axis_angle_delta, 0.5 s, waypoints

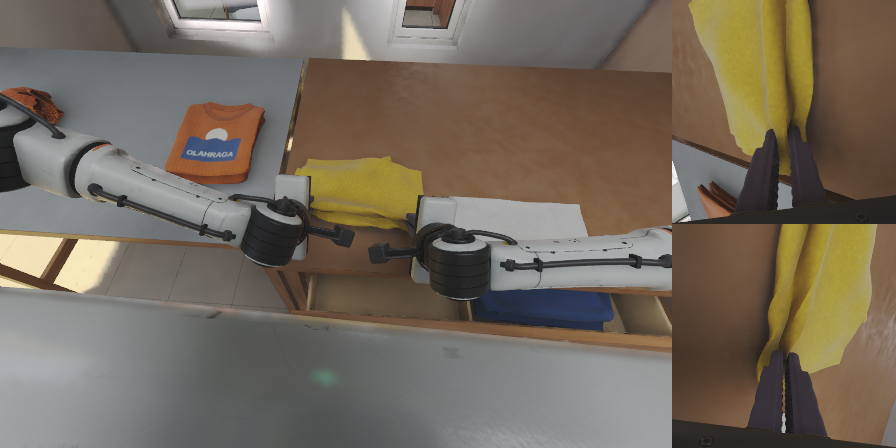R 443 -119 173, 67 0 -74, 74 1 67, 4. L 460 98 177, 67 0 -74, -74 -1 -67, 11. Base. Head 6 60. Camera 136 6 671, 50 5 -87, 10 -100 0

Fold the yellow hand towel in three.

right position: 0.0 0.0 0.0; rotation: 0.11 0.99 0.10 0.3; gripper: 0.0
left position: 0.0 0.0 0.0; rotation: 0.12 0.99 -0.06 0.4; gripper: 0.6
base: -4.8 0.0 0.5
